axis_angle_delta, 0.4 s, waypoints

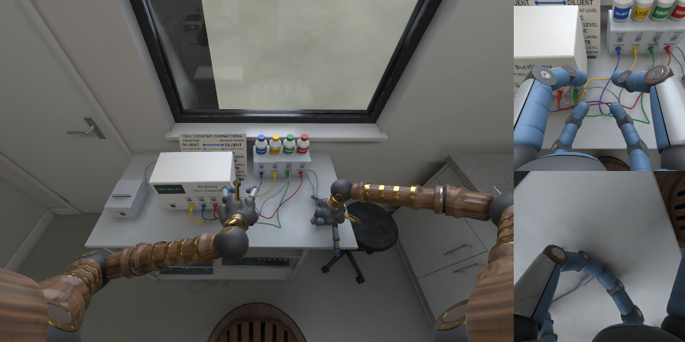R 544 -315 834, 0 0 -100, -18 98 0, 0, tips 0 -8 162, 144 0 159, 0 7 162, -145 0 159. L 529 59 1084, 82 0 -57, 40 -71 58, 56, tips 0 38 179, 38 0 179, 0 -38 179, -38 0 179. Base. Head 0 50. Camera 113 -1 1746, 64 0 -77, 0 -100 0

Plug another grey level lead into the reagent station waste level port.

right position: 0.0 0.0 0.3; thumb: 0.0 0.5 -0.2; index: -1.2 0.0 0.9; middle: 0.0 -0.7 -0.4; ring: 1.0 0.0 0.8
left position: 0.0 0.0 0.0; rotation: 0.39 0.92 0.07 0.1; gripper: 5.7; thumb: 0.0 0.1 0.0; index: 0.0 0.0 0.0; middle: 0.0 0.0 0.0; ring: 0.0 0.0 0.0
base: 0.0 0.0 0.0
